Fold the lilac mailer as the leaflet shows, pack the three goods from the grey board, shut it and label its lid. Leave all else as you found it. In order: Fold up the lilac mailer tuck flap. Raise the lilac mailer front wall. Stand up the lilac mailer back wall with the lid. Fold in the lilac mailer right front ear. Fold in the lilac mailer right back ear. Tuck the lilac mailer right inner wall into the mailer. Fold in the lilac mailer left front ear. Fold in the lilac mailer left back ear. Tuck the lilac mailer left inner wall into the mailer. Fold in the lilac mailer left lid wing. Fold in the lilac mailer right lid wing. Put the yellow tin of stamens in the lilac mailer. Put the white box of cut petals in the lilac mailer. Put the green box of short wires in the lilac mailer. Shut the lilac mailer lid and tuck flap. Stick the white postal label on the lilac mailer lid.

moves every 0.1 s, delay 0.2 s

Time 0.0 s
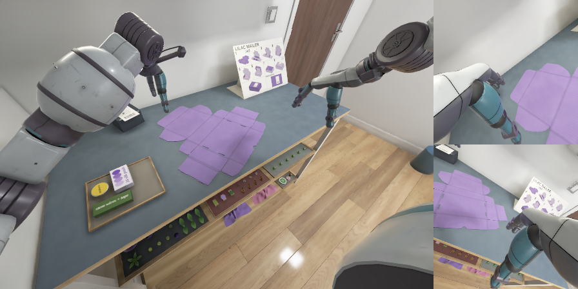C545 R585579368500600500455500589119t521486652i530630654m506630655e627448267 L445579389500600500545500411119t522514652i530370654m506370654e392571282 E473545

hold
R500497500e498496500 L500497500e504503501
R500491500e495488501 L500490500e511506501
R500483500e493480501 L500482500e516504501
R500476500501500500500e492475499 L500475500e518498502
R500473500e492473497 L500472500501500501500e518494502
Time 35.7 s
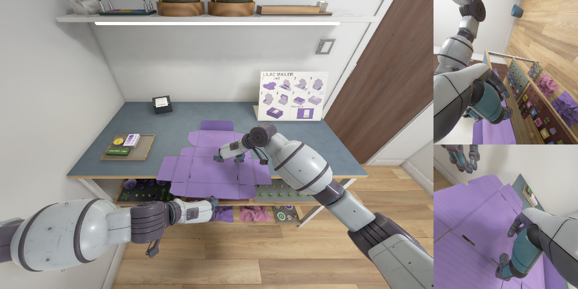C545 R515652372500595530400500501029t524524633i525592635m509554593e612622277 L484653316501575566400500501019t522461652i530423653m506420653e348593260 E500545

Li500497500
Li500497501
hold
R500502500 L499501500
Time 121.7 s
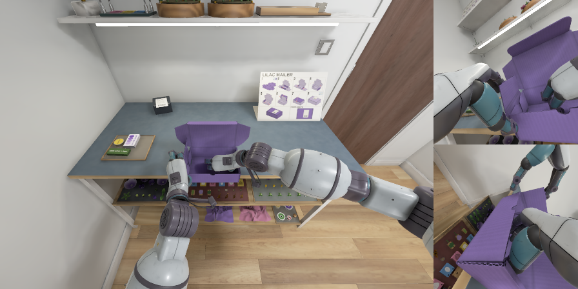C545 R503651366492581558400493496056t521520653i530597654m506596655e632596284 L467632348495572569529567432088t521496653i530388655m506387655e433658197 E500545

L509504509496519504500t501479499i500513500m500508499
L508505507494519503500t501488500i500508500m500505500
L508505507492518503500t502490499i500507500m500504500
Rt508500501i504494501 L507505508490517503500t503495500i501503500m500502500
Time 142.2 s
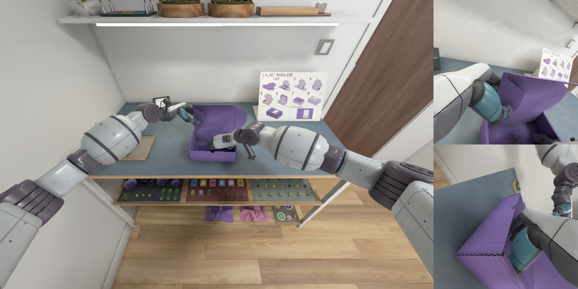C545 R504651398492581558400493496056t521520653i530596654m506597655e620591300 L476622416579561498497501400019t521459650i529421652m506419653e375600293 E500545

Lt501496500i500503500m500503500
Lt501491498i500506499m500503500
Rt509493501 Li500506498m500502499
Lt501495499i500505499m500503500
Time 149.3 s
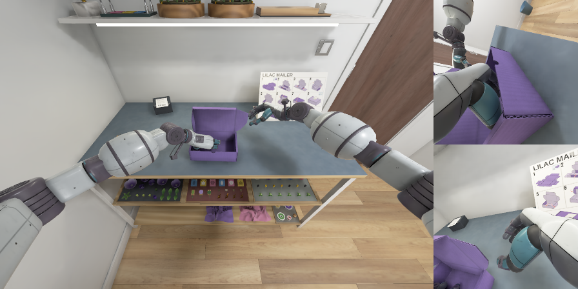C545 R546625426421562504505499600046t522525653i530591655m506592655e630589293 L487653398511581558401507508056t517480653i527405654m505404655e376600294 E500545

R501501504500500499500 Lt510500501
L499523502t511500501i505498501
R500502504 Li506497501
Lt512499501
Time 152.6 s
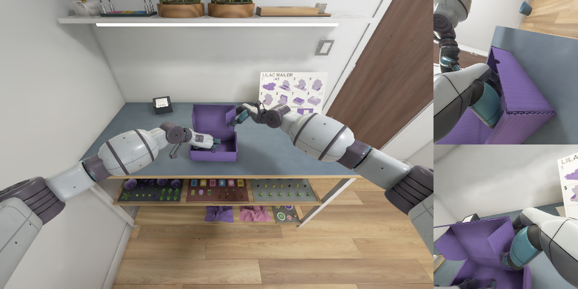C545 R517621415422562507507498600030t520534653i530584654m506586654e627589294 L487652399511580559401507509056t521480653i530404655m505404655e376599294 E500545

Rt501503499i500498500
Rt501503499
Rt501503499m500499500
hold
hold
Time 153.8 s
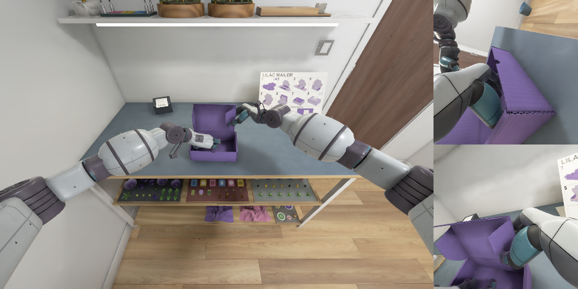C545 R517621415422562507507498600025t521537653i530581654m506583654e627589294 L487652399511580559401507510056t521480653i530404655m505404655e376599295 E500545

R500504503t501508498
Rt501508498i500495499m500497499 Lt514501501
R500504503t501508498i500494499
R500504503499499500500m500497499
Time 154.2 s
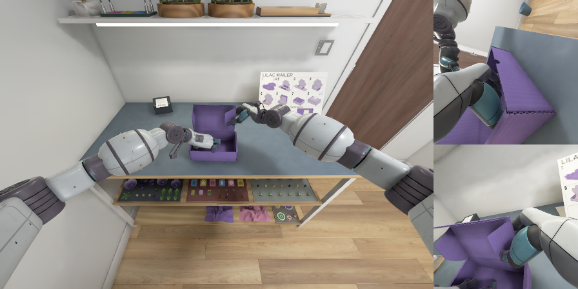C545 R517621415422562507507498600018t521541652i530579654m506580654e627589294 L487652399511580559401507510056t521480653i530404655m505404655e376599295 E500545

Rt501507499i500494499m500498500
R500504504t500508498i500494498m500497500
Rt500508498i500494498
Rm500497500 Lt513501500
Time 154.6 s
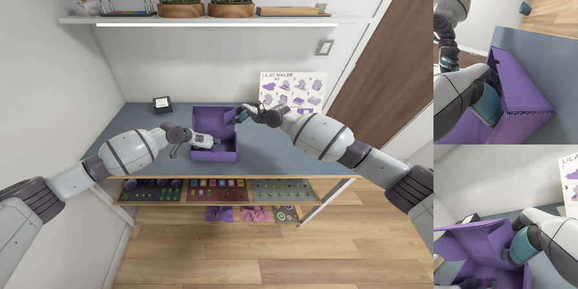C545 R517621415422562506506498600012t522544651i530576653m506578653e627589294 L487652399511580559401507509056t521480653i530404655m505404655e376599295 E500545

hold
Ri500496499
Rt500505499m500499500
hold
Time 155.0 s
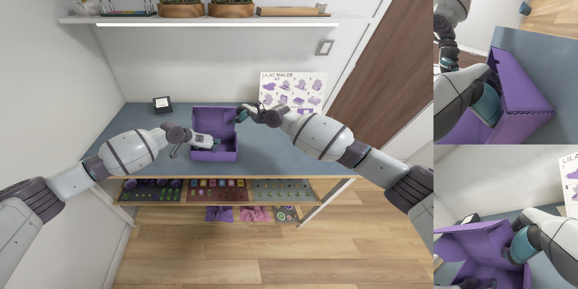C545 R517621415422562506506498600005t522548651i530573652m506574653e627589295 L487652399511580559401507509056t521480653i530404655m505404655e376599295 E500545

R501504503t500503500i500497500 Li504494501
R501504502t499501500i500498500
R502504501t500501500i500499500 Lt512501501
R502504500m500499500
R503503500t500501499i500500499m500501500
R503503501500500499500i500498499m500499500
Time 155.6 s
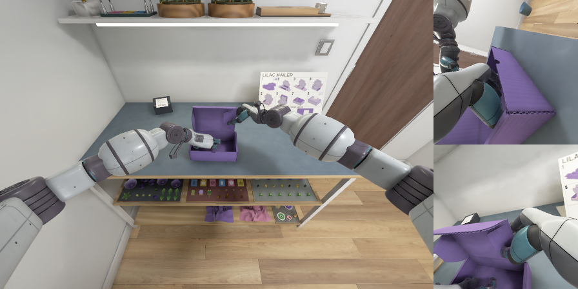C545 R517622414422562506506498600006t522547652i530573653m506574653e628589294 L487652399511580559401507509056t521480653i530404655m505404655e376599295 E500545

R503503501i500499499m500500499 Lt512502500
R503503501500500498500t500501500
R505503501t500498500i500503500m500504500e505495499
R505503501499501498500t500497500i500502500m500502500
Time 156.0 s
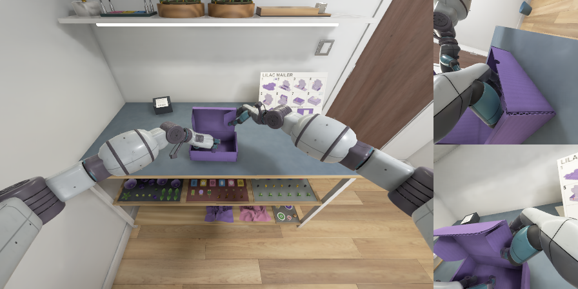C545 R518621413422563506506498600008t522546652i530574653m506574653e629589293 L487652399511580559401507509055t521480653i530404655m505404655e376599294 E500545

R505504501t500494499i500505500m500505500 Li504493501
R504503501500500498500t500495500i499504500m500502500
R508503501500500497500t500492500i499507500m500505500
R513503502499500496500t500492501i500505501m500503501
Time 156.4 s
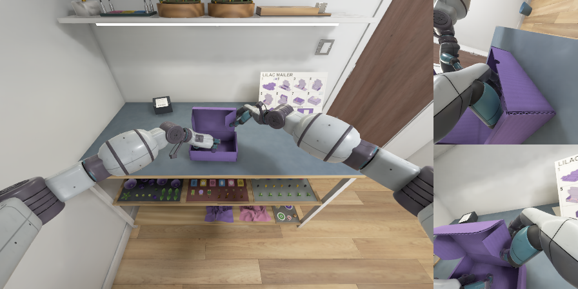C545 R520621412424565507507498600017t521541652i530578653m506578653e631587292 L487652399511580559401507509056t521480653i530404655m505404655e376599294 E500545

R520503504499500495500t500488501i500507501m500506501
R525502504499500494500t500492501i500504501m500504501
R531499499499500491500i500506501m500506501 Lt511502501
R538495493499500487500t500501500i500503500m500503500e520477489 Li505493500
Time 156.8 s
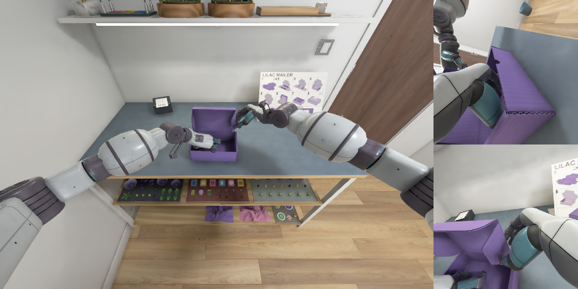C545 R526621411428569507507498600033t521531653i530585654m506583654e633585291 L487652399511580559401507509056t521480653i530404655m505404655e376599294 E500545

R541493487499500485500t500498500i500505500m500505500e523474485 L499517500
R541493484499499485500t500496500i500505500m500505500e523477483 L499506500
R536494478499499487500i500504500e523480480 L500488495i504494501
R531493470498499489500i500501500 L499468490
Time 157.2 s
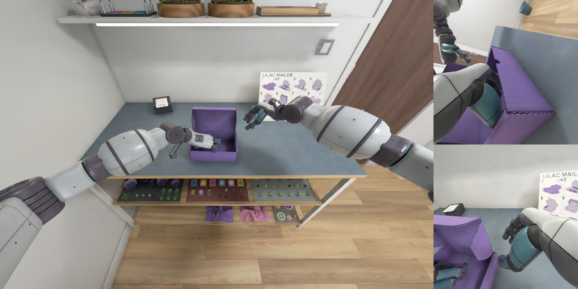C545 R542619407441581507507497600042t521527653i530591654m506589654e641577286 L487652399510581558401507509055t521479653i530403654m505404655e376599294 E500545

R527491462498499490500i500499500 L497452486499498499500t500501500i498503500
R524493458498499491500 L494451481496496499500t492500500i496499500
R522496458498499492500 L491464481493492498500t492494499i496503500m500501500
R522497459498499492500 L487478485490489496500t494499500m500499500e485487493
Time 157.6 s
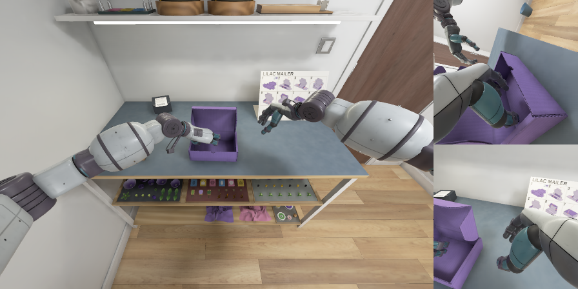C545 R558615391457590505506497600050t521523653i530594655m506593655e654567270 L486636393509582556400507507060t530482654i533399655m505404655e370592293 E500545

R521498459498500492500 L484488486488487496500i499504500
R521497459498500493500 L483489487487487496500t499500500i500501500m500499500
R521496458497499493500e515479469 L484490486487487495500t499500500
R522495458497499492500 L485490485488487495500i500501500
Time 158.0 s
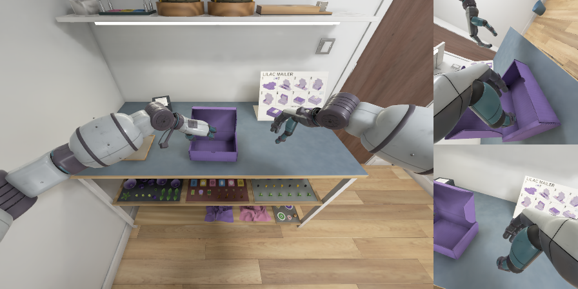C545 R567613376467594504505497600050t521523653i530593655m506593655e660562260 L481627386505588547401510491058t522480654i530400655m505403655e365588290 E500545

R518496465498499493500 L484490486488487496500t499502500
R513499473498499495500 L484491486488487496500i500502500
R508500485 L483491487488486496500i500501500m500499500
L484491487488487496500
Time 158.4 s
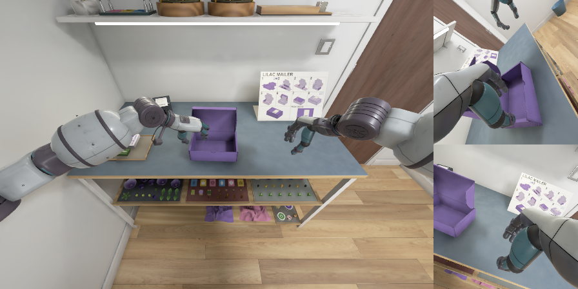C545 R576611359478597502505499600050t521523653i530593655m506593655e666554246 L474622380504595531406514470057t522480654i530401655m505403655e360585286 E500545

L483490488488487496500
L483491488489486497500
L482493490491485497500
L481495493493484498500
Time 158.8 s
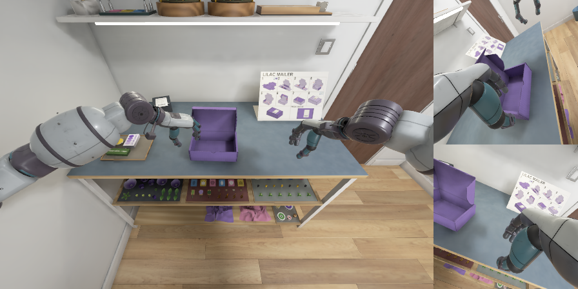C545 R578610355480598501504500600050t521523653i530593655m506593655e667552242 L465617372506599513416511447059t521481654i530402655m505402655e354581280 E500545

L481498496495483499500
L481500499497482500500
L482501501498482501500
L481501501498482502500
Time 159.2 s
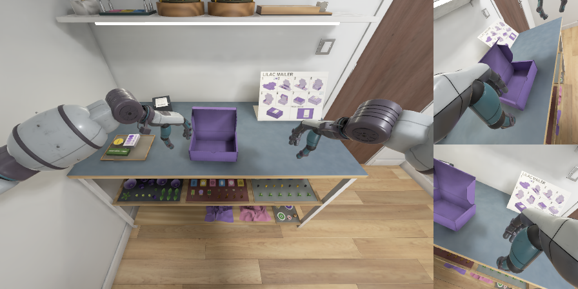C545 R578610355479598501504500600050t521523653i530593655m506593655e667552243 L458615370506600505430508429059t521481654i530402655m505402655e350580276 E500545

L482501501498482502500
L482501501498482501500t500499500i500501500m500501500e496496495
L482501501499482501500e496496496
L482501501499482502500
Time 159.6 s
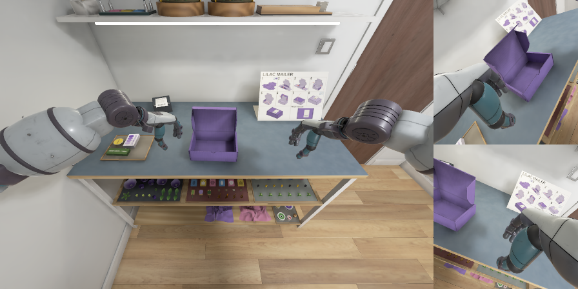C545 R578611355479598501504500600050t521523653i530593655m506593655e667552242 L449615370504600503455504411059t521481654i530402655m505402655e347578272 E500545

L482501500498482502500
R500500500 L482500501498482501500
L484501501498485501500
L488501500499489501500
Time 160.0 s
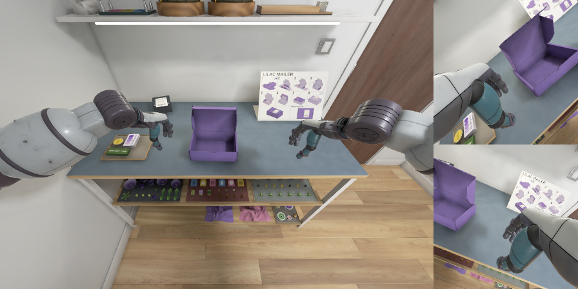C545 R578610355480598501504500600050t521523653i530593655m506593655e667552242 L441615370502600501481501402057t521481654i530403655m505403655e346578271 E500545

L493500500499493501500
hold
L500500500500500501500
L501501500
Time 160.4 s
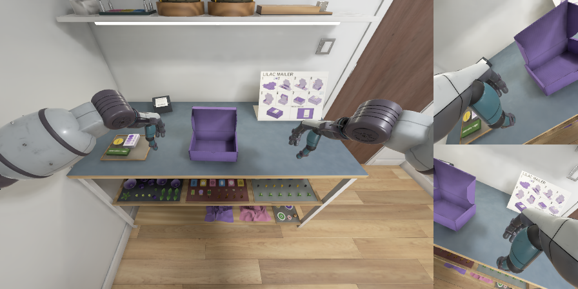C545 R578610355480598501504500600050t521523653i530593655m506593655e667552242 L436615370501600499496500400057t521481654i530403655m505403655e346578271 E500545

hold
hold
R500500499
R500499498 L500499499
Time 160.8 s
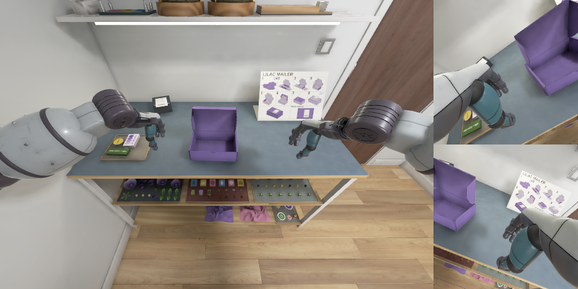C545 R578610355480598501504500600050t521523653i530593655m506593655e667552242 L436615370501600500496500400057t521481654i530403655m505403655e346578271 E500545

R500498497 L500498498
R500498498 L500498498
hold
hold
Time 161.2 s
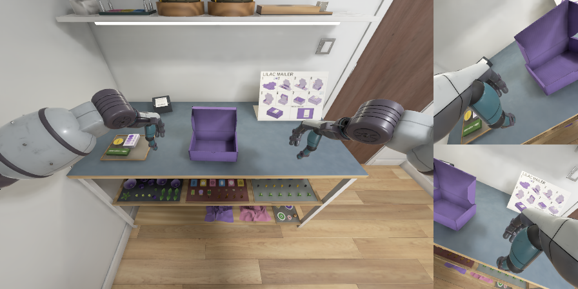C545 R578610354480598501504500600050t521523653i530593655m506593655e667552242 L436614370501600500496500400057t521481654i530403655m505403655e346578271 E500545

hold
B500499502
B501494507
B503487515
B506480523
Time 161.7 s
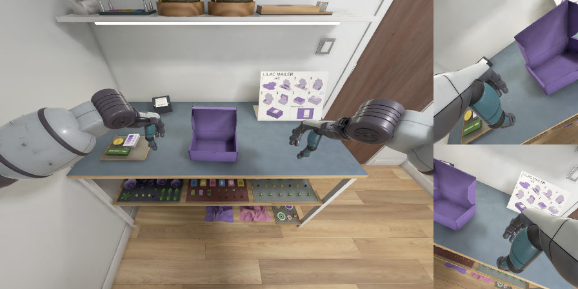C545 R578610354480598501504500600050t521523653i530593655m506593655e667552242 L436614370501600500496500400057t521481654i530403655m505403655e346578271 E500545

B507474530
L502501501 B508470535
B509467538
B510467539
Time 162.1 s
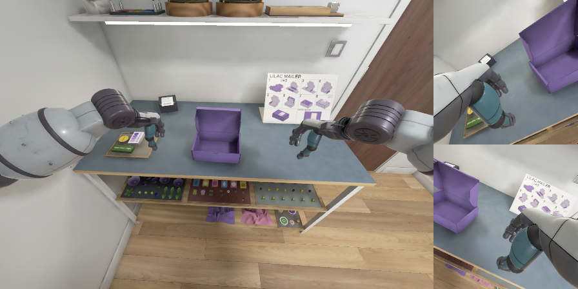C545 R578610354480598501504500600050t521523653i530593655m506593655e669552244 L436614370501600500496500400057t521481654i530403655m505403655e347578269 E500545

B509468539
B508471535
B507475530
B505480523
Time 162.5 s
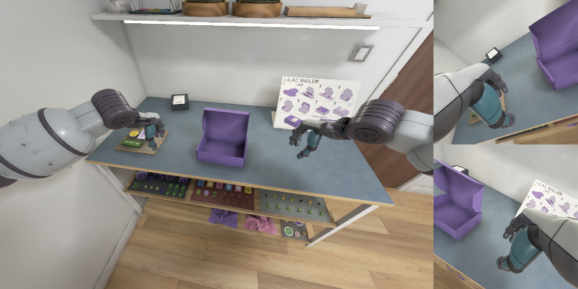C545 R578610354479598500504500600050t521523653i530593655m506593655e668552244 L436614370501600500496500400057t521481654i530403655m505403655e346578269 E500545

B503487516
B501494508
hold
hold
